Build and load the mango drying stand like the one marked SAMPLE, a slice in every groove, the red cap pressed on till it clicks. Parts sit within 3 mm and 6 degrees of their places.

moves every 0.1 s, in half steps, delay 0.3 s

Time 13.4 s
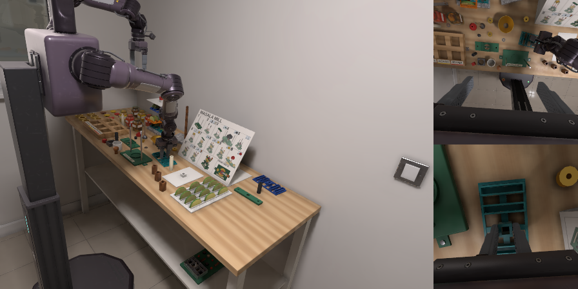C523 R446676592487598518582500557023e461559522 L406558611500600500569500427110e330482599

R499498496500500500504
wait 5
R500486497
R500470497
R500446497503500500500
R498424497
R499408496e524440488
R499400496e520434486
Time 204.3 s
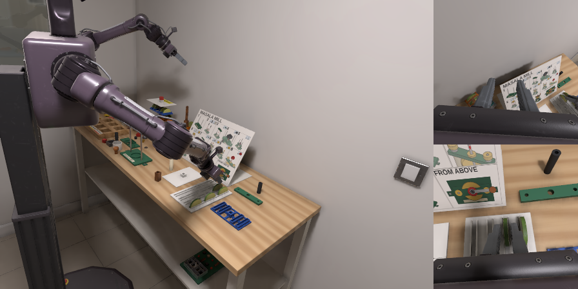C523 R522665524545579542568499427018e478575426 L466549628577562514519500402037e344533606

R499524498
R499516498
hold
hold
hold
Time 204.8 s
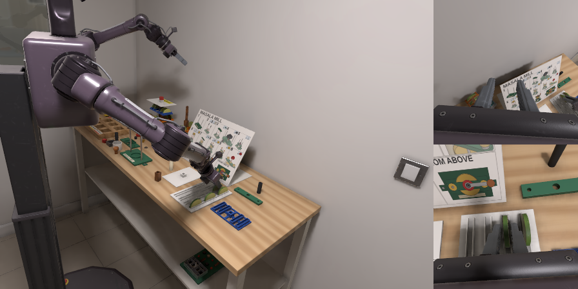C523 R522671524545579542568500427018e477578428 L466549628577562514519500402037e344533606

R499498496500500500490
hold
hold
hold
hold
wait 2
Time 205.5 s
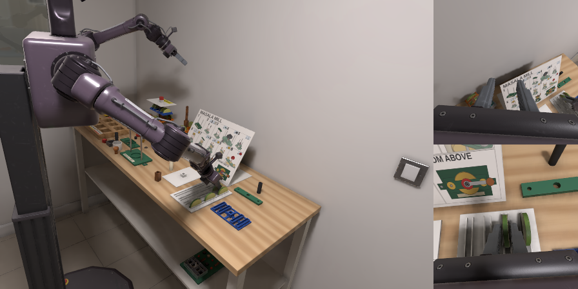C523 R522672524545579542568500427009e476578428 L466549628577562514519500402037e344533606

hold
R499488498
R499474498
R500452497e513476491
R499436496
R500436493
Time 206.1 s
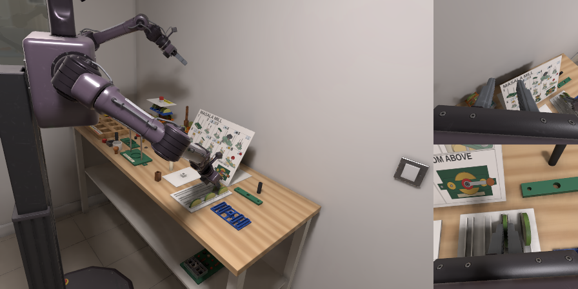C523 R522671524545579542568500427006e477578428 L466549628577562514519500402037e344533606

R502450486
R513472466
R523494442
R530506422e495484452
R537512407e492480444
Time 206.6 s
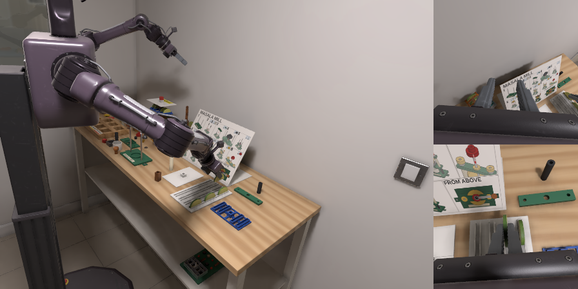C523 R522656523545579542569500427006e479572422 L466549628577562514519500402037e344533606

R540514401e489484447
R537516400e486488449
R537514400e486486453
R539514403
R536512413
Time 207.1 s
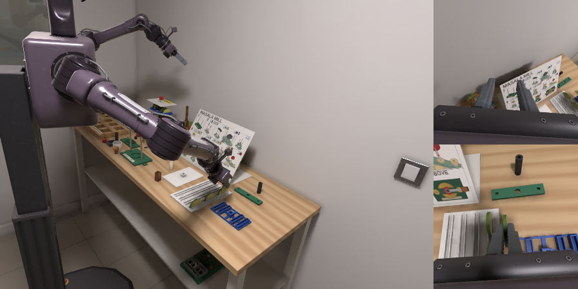C523 R531658502545579542568500427006e477567408 L466549628577562514519500402037e344533606

R528510426
R519506447
R512502469
R504500485
hold
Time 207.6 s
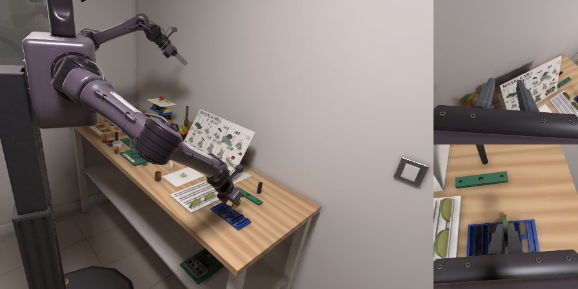C523 R541662477545579542569500427006e473564396 L466549628577562514519500402037e344533606

hold
hold
R497510500
R497522500
R496532498499500498500
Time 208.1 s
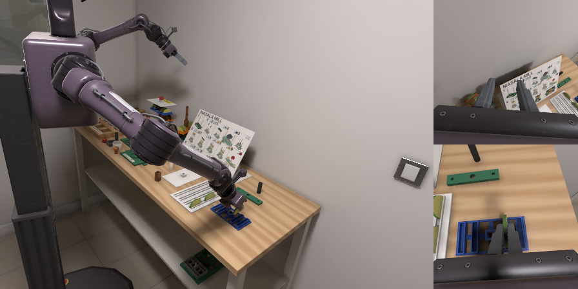C523 R542662473545579542568500427006e472564395 L466549628577562514519500402037e344533606

R496538498
R497532500
R497522500500498500511
hold
R498502497
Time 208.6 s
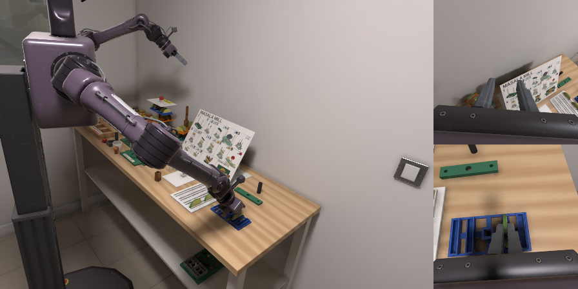C523 R542670473545579542568500427006e472567397 L466549628577562514519500402037e344533606

hold
hold
hold
hold
hold
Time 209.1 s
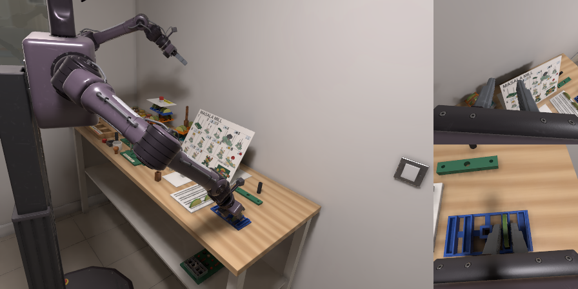C523 R542672473545579542569500428017e472569399 L466549628577562514519500402037e344533606

R499486498
R499472498e505484497
R499454498502502499500e504474488
R496442498
R488446501
R476462507
R453484516
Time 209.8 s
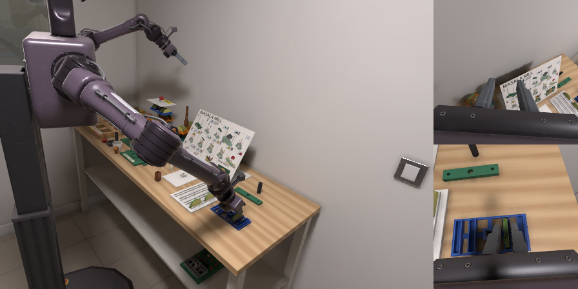C523 R542665473545579542569500427017e472565397 L466549628577562514519500402037e344533606

R430502525
R410512529
R401514534
R400514535e499512506
R401514534
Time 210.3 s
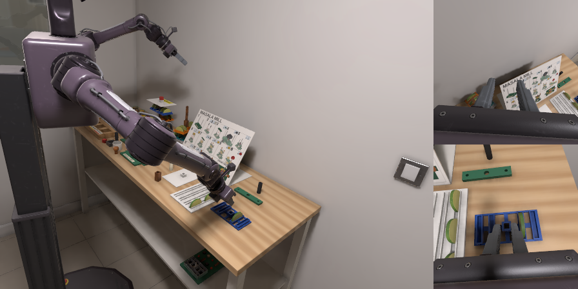C523 R530660478545578542568500427017e470562391 L466549628577562514519500402037e344533606

R412512531
R424512525
R447506518
R467504509
R485502503
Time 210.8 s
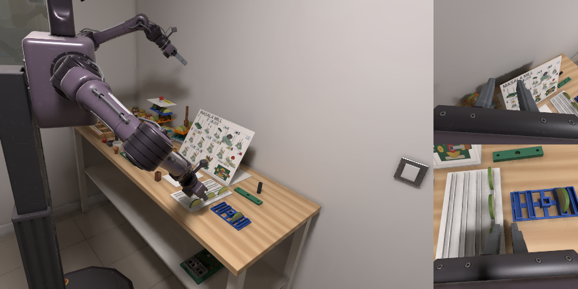C523 R504664487545579542568500427017e469566392 L466549628577562514519500402037e344533606

hold
hold
hold
R500504497
R500512497
R499524498
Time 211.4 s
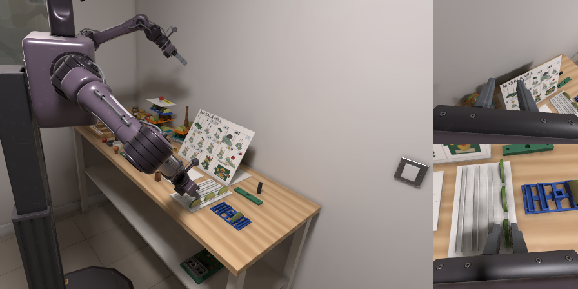C523 R498665490545579542569500427017e469568393 L466549628577562514519500402037e344533606

R500530500
R499526498
R499516498501498502500
R499508498
R499502498500500500500
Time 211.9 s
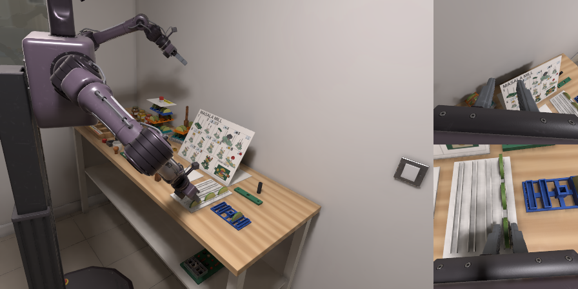C523 R499669490545579542568500427017e469571395 L466549628577562514519500402037e344533606

R498498497
R499498496500500500490
hold
hold
hold
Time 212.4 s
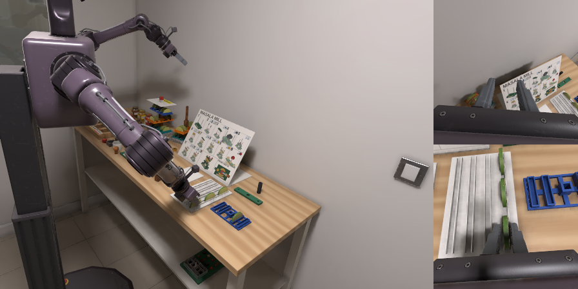C523 R499672490544579543569500428017e469572395 L466549628577562514519500402037e344533606

hold
hold
hold
hold
R499488498e507492503
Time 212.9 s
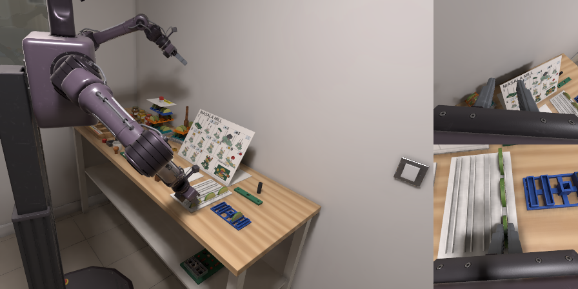C523 R499672489544579543569500428006e469572395 L466549628577562514519500402037e344533606

R499472498
R499450498
R499434498
R502438499
R510452497
R534478496
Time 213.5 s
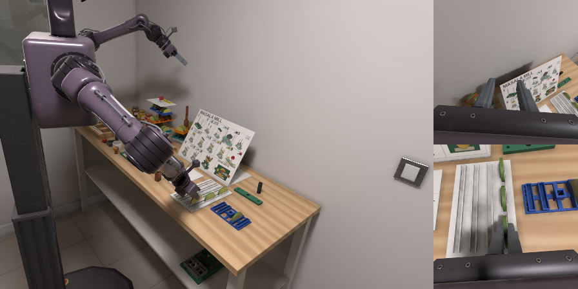C523 R499664490544579543569500428006e469569393 L466549628577562514519500402037e344533606

R558500495
R580516492e516498523
R591524489
R591522489
R576518493500502500500
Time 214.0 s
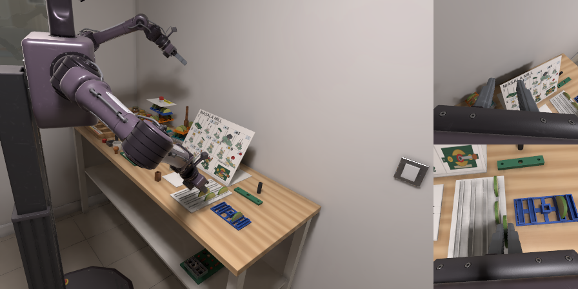C523 R508657489544579543569500428006e469564391 L466549628577562514519500402037e344533606

R553510495
R530506494
R514502495
hold
hold
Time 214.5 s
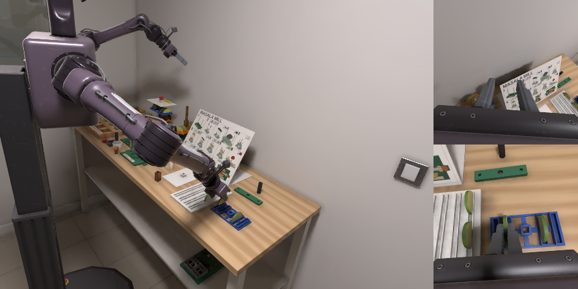C523 R529663487544579542569500427006e473566397 L466549628577562514519500402037e344533606

hold
R497508500
R497520500499498498500
R497532500
R497538500
R497534500
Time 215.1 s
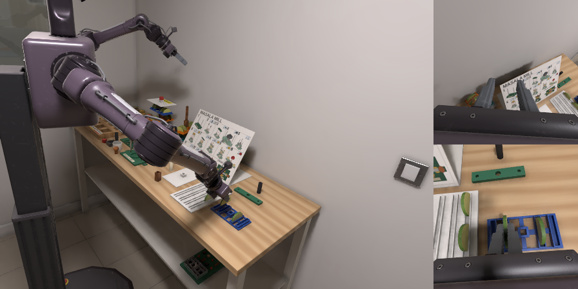C523 R530663487545579542568500427006e473566398 L466549628577562514519500402037e344533606

R499522498500500500511
R499510496
hold
hold
hold
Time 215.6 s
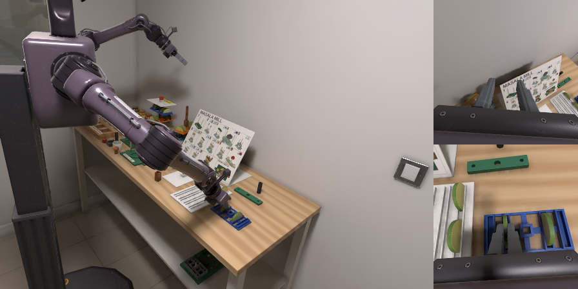C523 R530672487545579542569500428006e473571402 L466549628577562514519500402037e344533606

hold
hold
hold
R499488498
R497476500
R494462502
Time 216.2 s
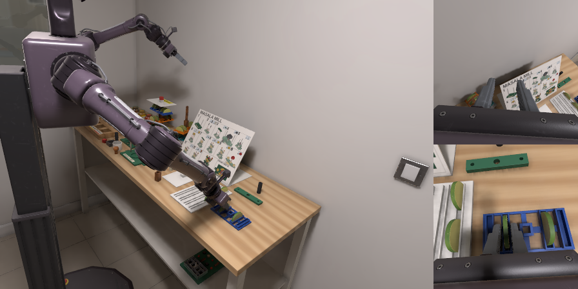C523 R530672487545579542569499428017e473571402 L466549628577562514519500402037e344533606

R487454509502502499500e504480492
R471460528e507486503
R455472544e508500514
R443478555e508508521
R445480557e509510526
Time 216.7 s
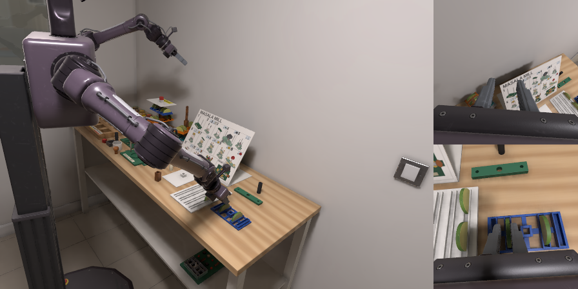C523 R528665488545579542569500427017e473568399 L466549628577562514519500402037e344533606

R454496545
R466512529
R482522513
R494522502
R499514498
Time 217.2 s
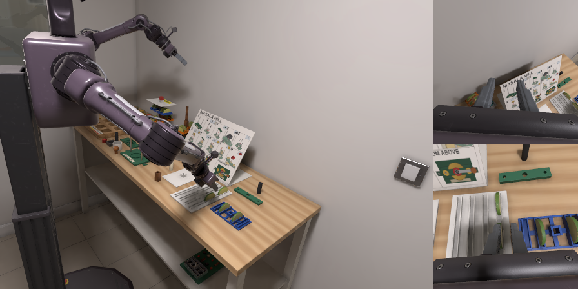C523 R515661503545579542568499427017e475570405 L466549628577562514519500402037e344533606

hold
hold
hold
R495504493
R494510492501500502500
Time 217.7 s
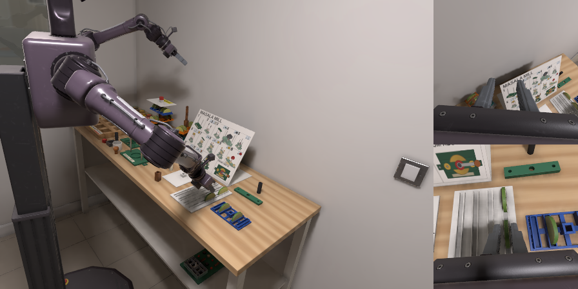C523 R514665504545579542568500427017e474572406 L466549628577562514519500402037e344533606

R494522492
R498530494
R498528497
R499516498
R498508497
hold
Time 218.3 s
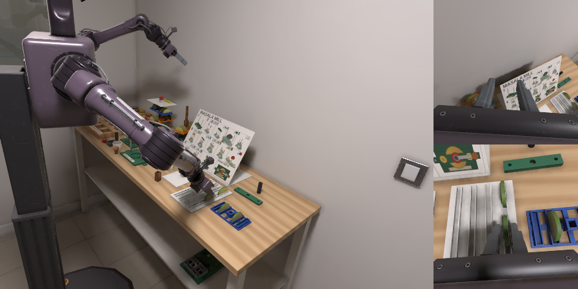C523 R513669503545579542568500427017e474574407 L466549628577562514519500402037e344533606

hold
R499498498500500500491
hold
hold
hold
hold
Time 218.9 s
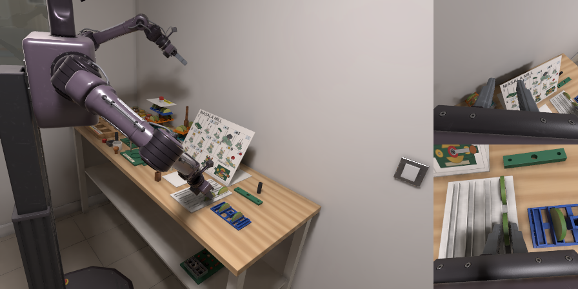C523 R513672503545579542568500427017e473575408 L466549628577562514519500402037e344533606

hold
hold
hold
R500486497
R500472497
R503454493e507476490
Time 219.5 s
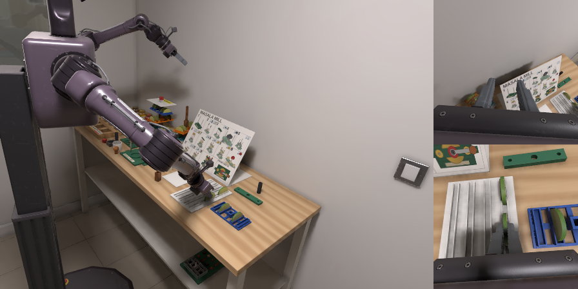C523 R513672503545579542568500427007e473575408 L466549628577562514519500402037e344533606

R508444487
R524450475
R543468457
R559482438
R572488425
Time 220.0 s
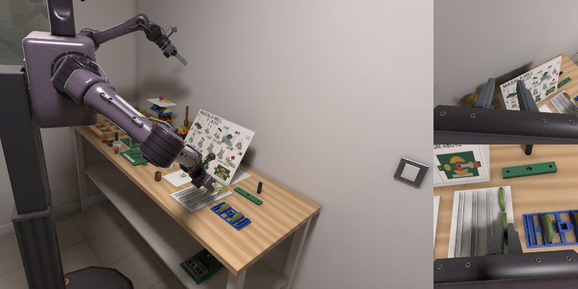C523 R514661501545579542568500427007e474570404 L466549628577562514519500402037e344533606

R575492419e495478476
R576492421e497480482
R575494422e498484487
R568496427
R551506441
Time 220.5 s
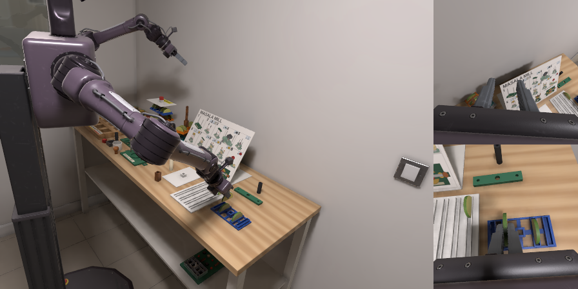C523 R532657483545579542568500427007e472564395 L466549628577562514519500402037e344533606

R535518460
R517526478
R504524492
R499514498
hold
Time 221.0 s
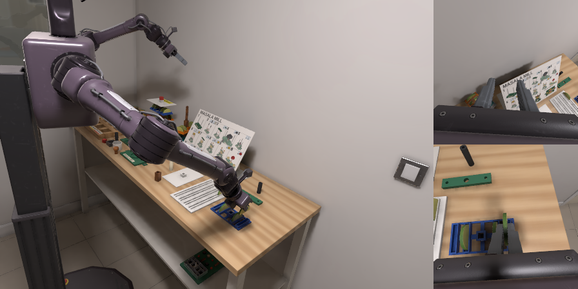C523 R547660468545579543569501427007e472562393 L466549628577562514519500402037e344533606

hold
hold
R496508498
R495520496499498498500
R495534496
R496538498
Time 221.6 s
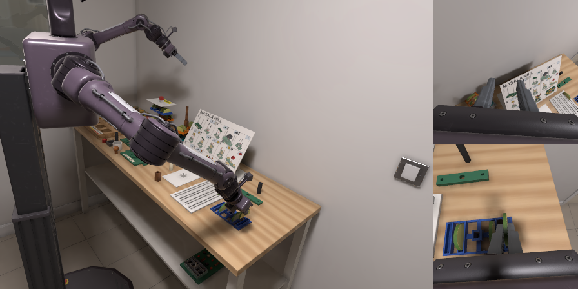C523 R547663467545579542568500427007e472563394 L466549628577562514519500402037e344533606

R496532498
R496520498500500500511
R496508498
hold
hold
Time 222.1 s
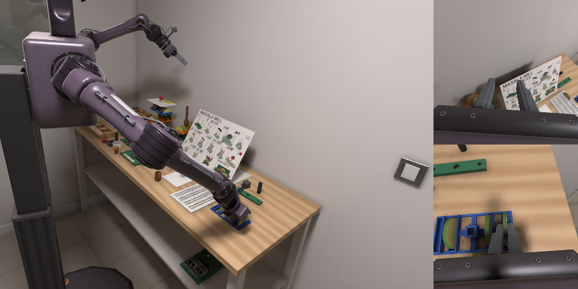C523 R547671467545579542569500428007e472568397 L466549628577562514519500402037e344533606

hold
hold
hold
hold
R499498498500500500490
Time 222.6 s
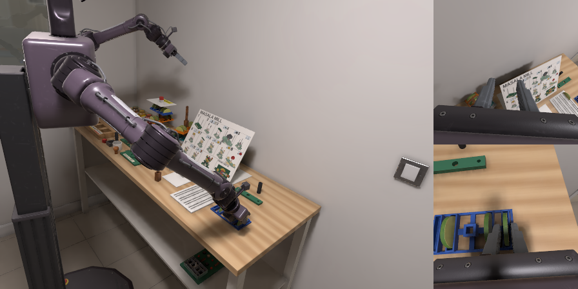C523 R547672467545579542569500428018e472569398 L466549628577562514519500402037e344533606

hold
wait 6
R498496501
R498494501
R500494500
hold
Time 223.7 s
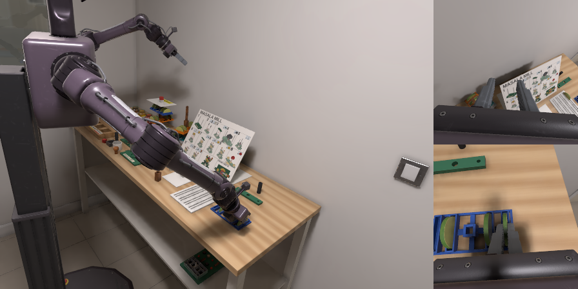C523 R547672467545579542569500428006e472569398 L466549628577562514519500402037e344533606

R499500498
R497504500500500500511
hold
hold
hold
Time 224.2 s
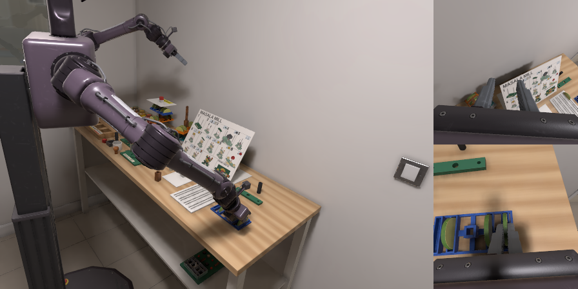C523 R547672467545579542569500428006e472568398 L466549628577562514519500402037e344533606

hold
hold
R499488498
R499476498
R499456498e505474489
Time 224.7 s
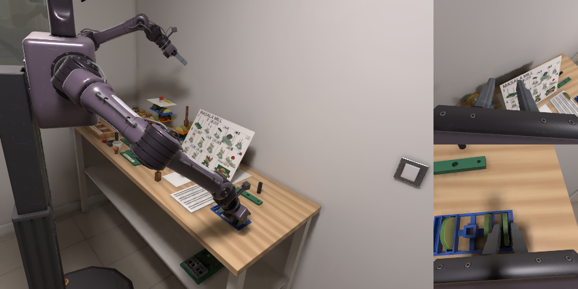C523 R547672467545579542569500428017e472569398 L466549628577562514519500402037e344533606

R498444497
R496446505
R489462515
R483480539
R477498561
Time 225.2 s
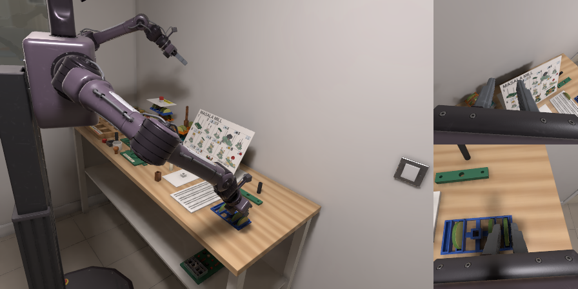C523 R547663467545579542569500428017e472563394 L466549628577562514519500402037e344533606

R469508581
R463510590500502500500
R461510594e519524558
R463510593e518522563
R465508592e515524566
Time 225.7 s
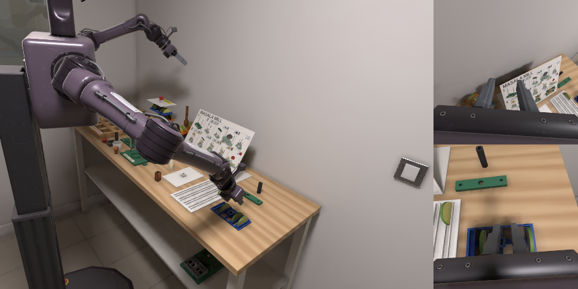C523 R540661485545579542569500427017e474566400 L466549628577562514519500402037e344533606

R463510590e512526568
R468510579e506524564
R473508566e503520557
R481506543
R489502525
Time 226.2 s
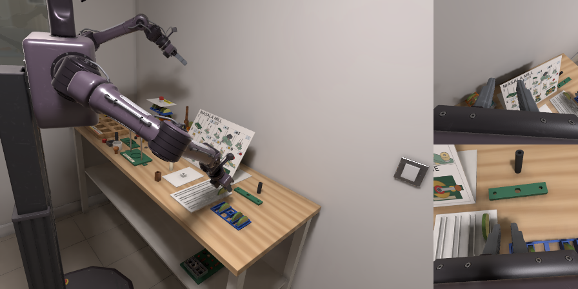C523 R532663508545579542569500427017e478571414 L466549628577562514519500402037e344533606

R494498509
hold
hold
hold
R500504497
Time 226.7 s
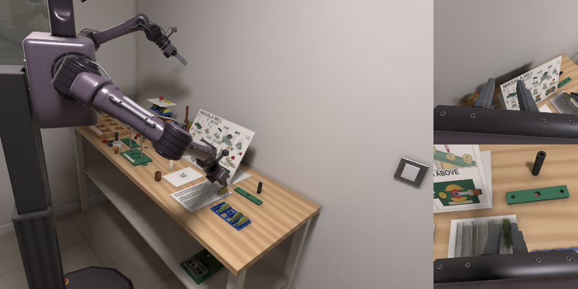C523 R528665518545579542568500427017e478574422 L466549628577562514519500402037e344533606

R500512497
R498522497
R498528497502500499500
R498526497
R499518496
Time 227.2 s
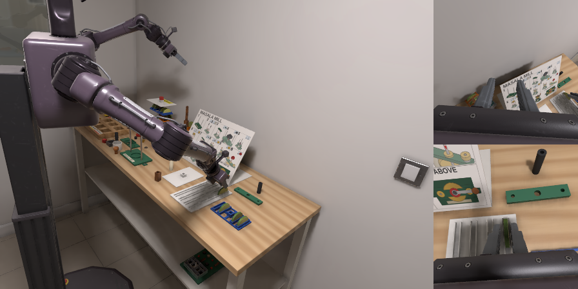C523 R529667518545579542569500427017e478575423 L466549628577562514519500402037e344533606

hold
hold
R499498498500502500490
hold
hold
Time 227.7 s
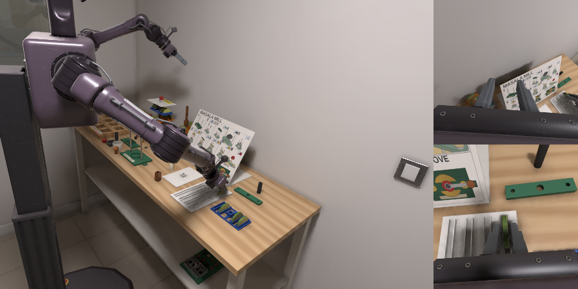C523 R529672518545578542569500427017e477578424 L466549628577562514519500402037e344533606

hold
hold
hold
hold
hold
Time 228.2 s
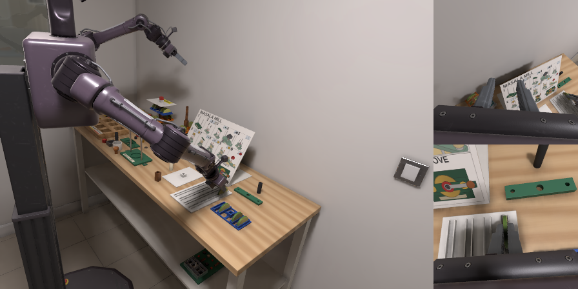C523 R529672518546579542568500427006e477578425 L466549628577562514519500402037e344533606

R499486496
R499472496
R500454493e510476486
R496444483
R494452460
R491468435500498500500
R489478415
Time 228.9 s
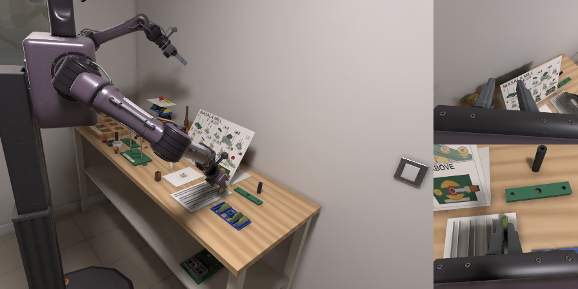C523 R528666517546579542568500427006e478575422 L466549628577562514519500402037e344533606

R486486407
R487500423
R490512448e491488470
R495522472
R499524488
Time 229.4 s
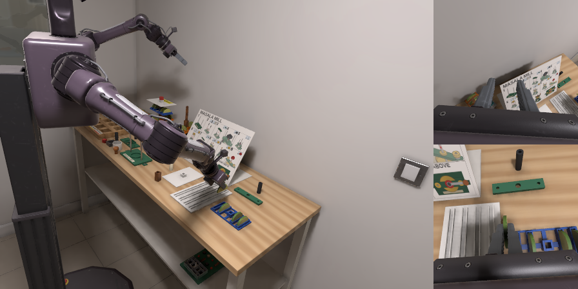C523 R526658500545579542568499427006e475568404 L466549628577562514519500402037e344533606

R498516497
R497504500
hold
hold
R499508498502498499500
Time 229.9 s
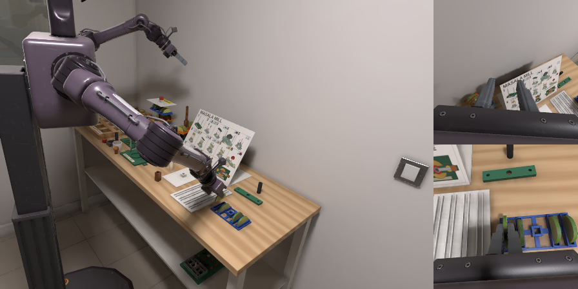C523 R524663492545579542569500427006e474567400 L466549628577562514519500402037e344533606

R499522498
R499534498
R499538498
R499532498
R498520497500500500511
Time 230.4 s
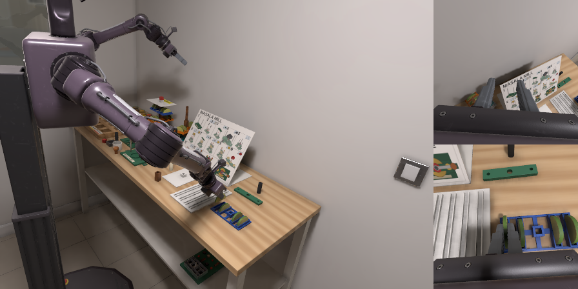C523 R524665492545578543569500428006e473569400 L466549628577562514519500402037e344533606

R498508497
hold
R499498498
hold
hold
